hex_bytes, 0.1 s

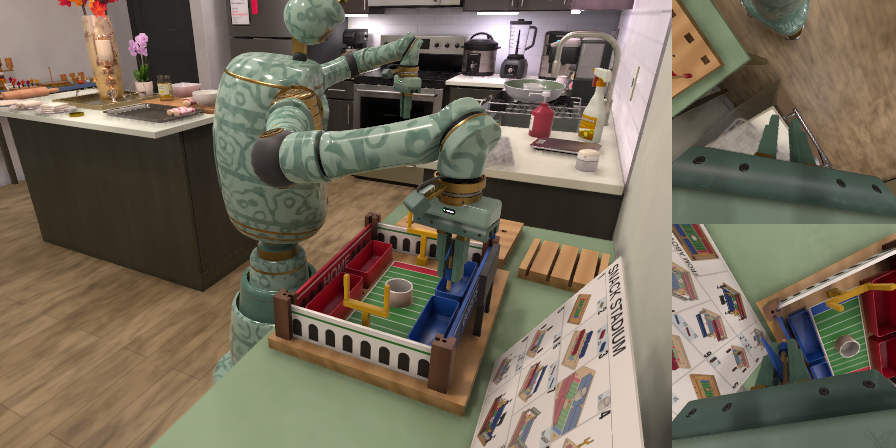R 171 349 602, 2 100 2, -78 0 63, 12. L 230 299 1552, -1 100 -1, -30 1 95, 15. Base. Camera 566, 0 41 91, 100 0 0

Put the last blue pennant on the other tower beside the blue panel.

8637C98987FF80A7FFFF6800800800800800800DC3800800800
